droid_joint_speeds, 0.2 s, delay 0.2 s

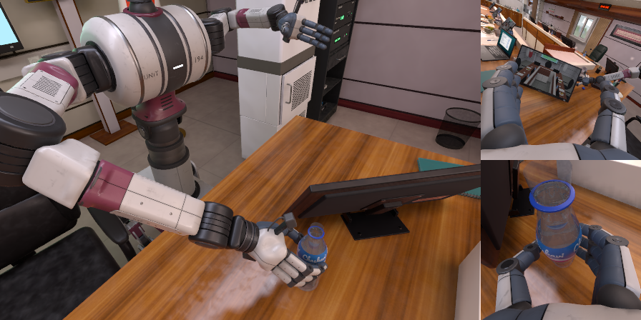R joints 107 35 43 91 -47 9 60, 699 -123 101, 61 57 -55, 69 -73 0, 52, tips 0 -36 145, 23 32 147, 0 34 147, -23 32 147. L joints 100 130 96 141 -18 -25 38, 394 362 423, 82 -56 -7, -53 -81 26, 126, tips 0 76 145, 23 -74 147, 0 -74 147, -23 -74 147. Torso joints 187. Camera 804 -448 611, -52 60 -61, 77 64 -4

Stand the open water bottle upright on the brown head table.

[0.16, 0.09, -0.07, 0.14, 0.04, -0.03, -0.02, 0.70, 0.000, 0.000, 0.000, 0.000, 0.000, 0.000, 0.000, 0.000, 0.000, 0.000, 0.000, 0.000, 0.00, 0.01, 0.00, 0.01, 0.00, -0.01, 0.00, 0.00, 0.000, 0.000, 0.000, 0.000, 0.000, 0.000, 0.000, 0.000, 0.000, 0.000, 0.000, 0.000, 0.001]
